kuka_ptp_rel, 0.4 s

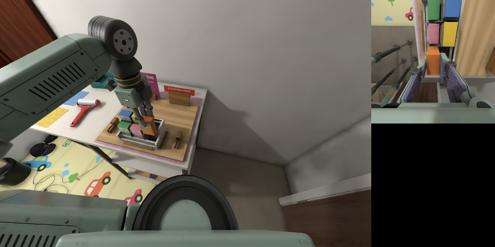R joints -94 108 61 124 58 101 -114, 524 143 169, -1 -1 -100, 97 -26 -1, 27. Torso joints 578. Base. Camera 232 0 502, 63 0 -78, 0 -100 0

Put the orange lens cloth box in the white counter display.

PTP_REL {A1 -0.36, A2 -2.99, A3 6.08, A4 4.69, A5 5.61, A6 -4.47, A7 -1.05}
GRIP(25.4)
